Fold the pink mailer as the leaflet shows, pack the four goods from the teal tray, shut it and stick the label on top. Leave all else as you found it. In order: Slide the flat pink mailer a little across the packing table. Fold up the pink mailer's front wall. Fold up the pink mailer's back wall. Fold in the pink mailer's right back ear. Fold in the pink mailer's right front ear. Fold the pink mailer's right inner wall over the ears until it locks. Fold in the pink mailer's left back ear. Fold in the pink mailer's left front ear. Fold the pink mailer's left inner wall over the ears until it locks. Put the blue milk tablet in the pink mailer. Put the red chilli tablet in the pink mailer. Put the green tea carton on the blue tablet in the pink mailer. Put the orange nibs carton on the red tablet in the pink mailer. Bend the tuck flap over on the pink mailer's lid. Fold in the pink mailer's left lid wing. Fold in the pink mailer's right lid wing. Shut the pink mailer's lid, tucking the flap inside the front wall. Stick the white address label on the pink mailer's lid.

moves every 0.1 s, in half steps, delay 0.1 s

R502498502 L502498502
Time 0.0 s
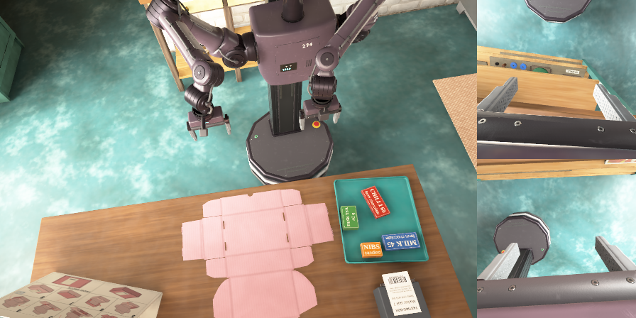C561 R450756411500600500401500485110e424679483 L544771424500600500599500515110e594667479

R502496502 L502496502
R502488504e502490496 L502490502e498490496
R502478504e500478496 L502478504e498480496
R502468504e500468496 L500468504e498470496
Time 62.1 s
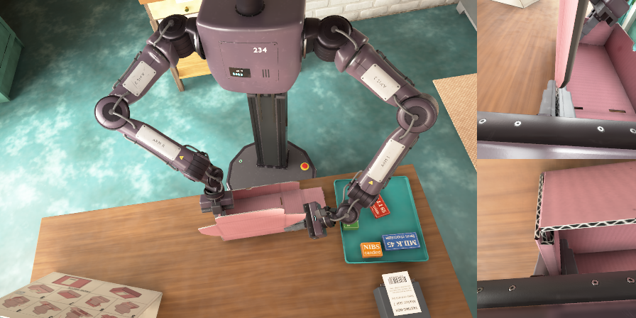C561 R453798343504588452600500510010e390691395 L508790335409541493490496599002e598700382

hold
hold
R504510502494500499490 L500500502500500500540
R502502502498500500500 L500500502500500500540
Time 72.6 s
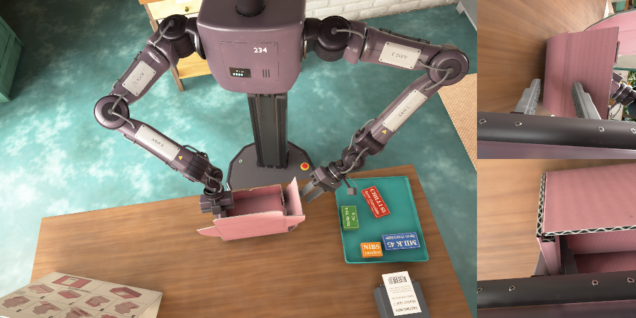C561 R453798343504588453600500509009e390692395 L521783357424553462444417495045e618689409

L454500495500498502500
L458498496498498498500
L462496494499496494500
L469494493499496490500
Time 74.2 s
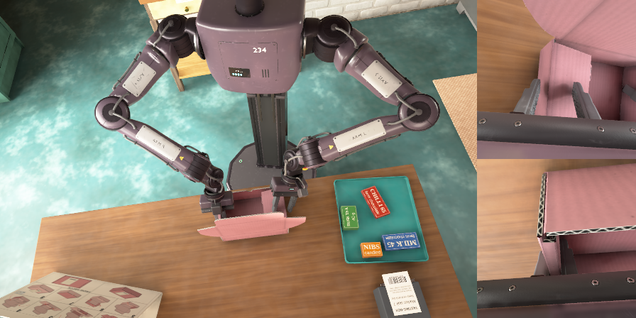C561 R453798343504588453600500508009e390692395 L506787348479587455404472491046e593696376

L502512496500498484500
hold
hold
hold
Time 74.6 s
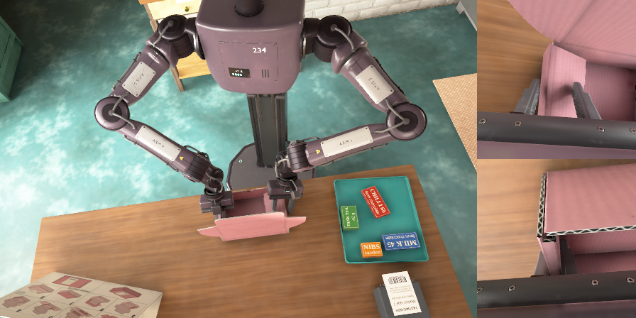C561 R453798343504588453600500509009e390692395 L506789347485587454403478491046e588697373

L508514501501500488504
L512528497502500476500
L514534497505500474500
L516534500504500478500
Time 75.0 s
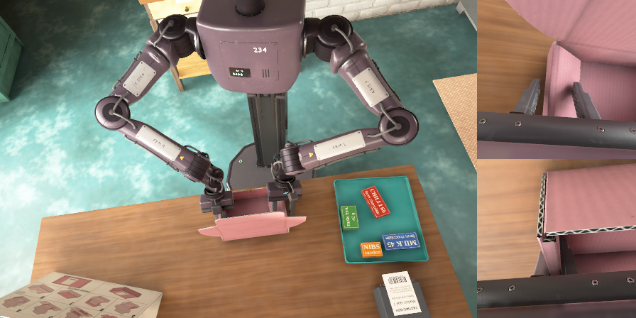C561 R453798343504588453600500509009e390692395 L507793347496589455401491491046e581700370

L520532502502500482500
L518528502501500488500
L512518503
R502504502
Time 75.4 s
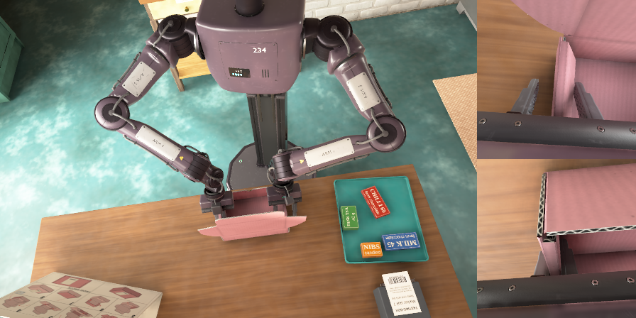C561 R453798343504588453600500509009e390692395 L510798347503590456400498491051e577703369

L510506503500498496460
L508504503500500496460
L508504501500500498460
L508504501500500498460
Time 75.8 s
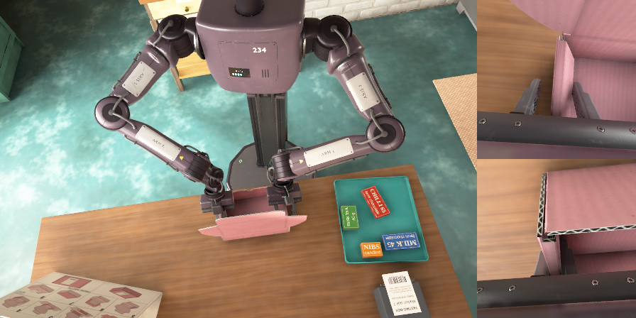C561 R454798343505588453600500510009e391692395 L509798347502590456400498491032e576703369

L514504499500498496468
hold
hold
hold
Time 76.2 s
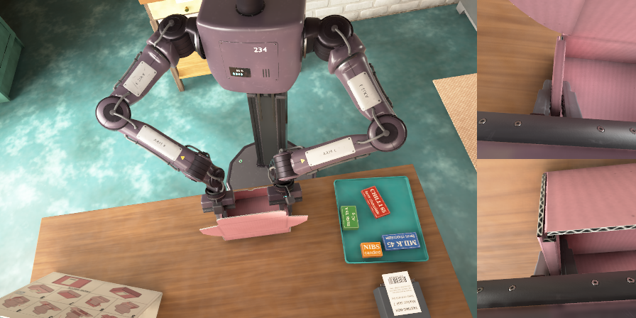C561 R454798343504588453600500509009e391692395 L510798347503590456400498490009e577703369

L504506500
L504504500
L504502500
hold
L504500500
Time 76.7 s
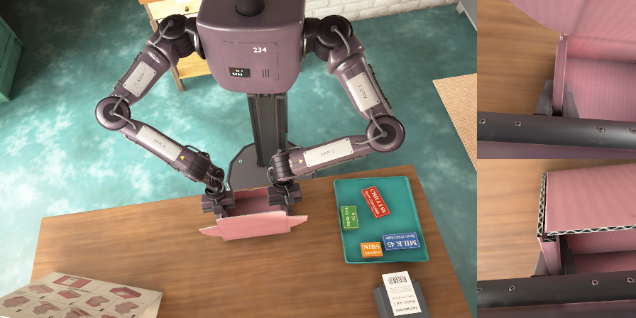C561 R454798343504588453600500509009e391692395 L510798347504590456400500490009e576703369

L504498502
L504496500
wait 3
R494508499496500502508 L502502502498500500508
R494514499 L502506502494500499500
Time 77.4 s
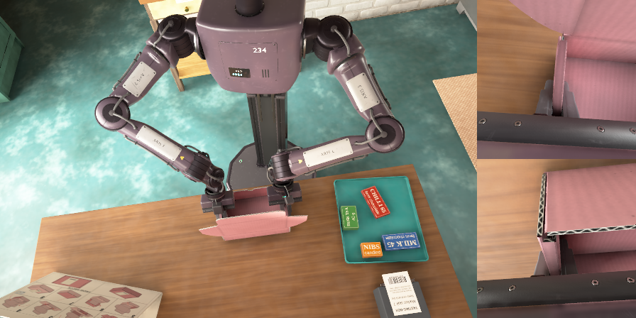C561 R454798343505588453600500509009e391692395 L510798347504590456400500490009e576703369

R494520499 L502508500490500499500
R494524499 L500514500486500499500
L500518500484500498500e486508497
L500520502486500499508
